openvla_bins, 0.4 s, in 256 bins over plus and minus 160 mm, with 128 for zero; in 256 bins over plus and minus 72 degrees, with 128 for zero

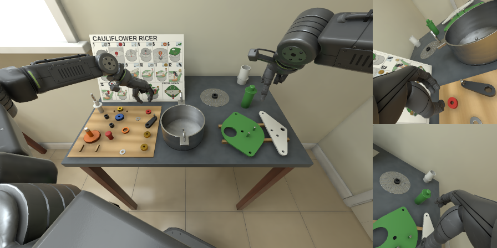R 243 -111 467, 0 66 75, 40 -69 61, 81, tips 13 -11 103, 20 89 104, 5 90 105, -9 34 56, -18 32 50. L -180 -103 650, 0 66 75, -90 32 -29, 21, tips 13 -24 103, 19 -57 104, 5 -58 104, -8 -34 55, -18 -33 49. Base. Head 23 49. Camera 502, 0 -66 -75

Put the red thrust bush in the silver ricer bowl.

128 128 128 128 128 128 255 128 128 128 128 128 128 128 128 128 128 128 128 128 128 128 128 135 137 128 128 128 107 128 128 128 128 128 128 127 128 128 128 128 129 128 128 128 128 128 128 128 128
